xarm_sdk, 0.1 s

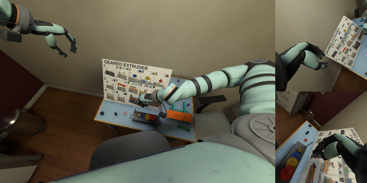R 317 -107 162, 4 1 -100, 58 81 4, 6, tips 13 30 104, 21 50 105, 6 48 105. L 464 159 437, 1 0 -100, -66 75 -1, 20, tips 13 -23 105, 20 -56 105, 5 -56 105. Base. Head -13 54. Camera 97 -16 678, 51 -13 -85, -22 -98 1
right.set_servo_cartesian([316.6, -107.5, 161.9, 178.0, 1.5, 144.2])
right.set_gripper_position(66)
right.move_thumb(12.8, 30.0, 104.1)
right.move_index(21.1, 50.2, 104.9)
right.move_middle(5.5, 47.6, 105.3)
left.set_servo_cartesian([464.4, 159.1, 437.1, -179.7, 0.3, -138.7])
left.set_gripper_position(214)
left.move_thumb(12.7, -22.8, 104.6)
left.move_index(19.9, -55.8, 105.5)
left.move_middle(5.0, -55.6, 105.3)
base.move(0.0, 0.0, 0.0)
head.move(-12.7, 54.4)

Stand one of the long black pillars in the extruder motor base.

right.set_servo_cartesian([320.1, -69.7, 163.5, 178.0, 1.4, 151.7])
right.set_gripper_position(0)
right.move_thumb(14.4, 45.8, 98.3)
right.move_index(19.0, 41.6, 101.7)
right.move_middle(4.7, 41.0, 102.6)
left.set_servo_cartesian([464.8, 159.9, 436.8, -179.6, 0.2, -138.7])
left.set_gripper_position(219)
left.move_thumb(12.8, -22.6, 104.6)
left.move_index(20.0, -56.0, 105.5)
left.move_middle(4.5, -55.3, 105.3)
base.move(0.0, 0.1, 0.0)
head.move(-12.7, 54.3)
